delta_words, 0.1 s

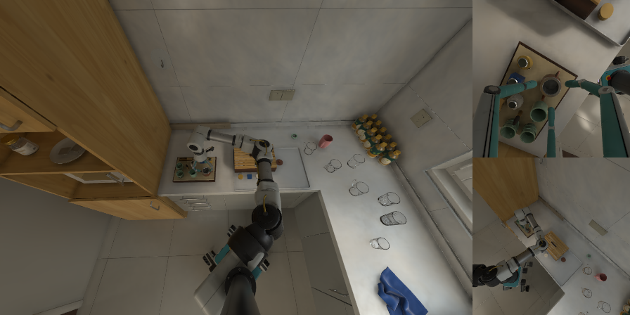R -212 966 499, 1 100 0, 2 0 -100, 70, tips 0 -42 199, 35 20 199, -36 21 199. Base. Head -46 59. Camera 1076, 0 86 52, 100 0 0

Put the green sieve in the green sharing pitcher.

R near 1 tipaway 0 open 1t500500500i500500500m500500500 B484473514
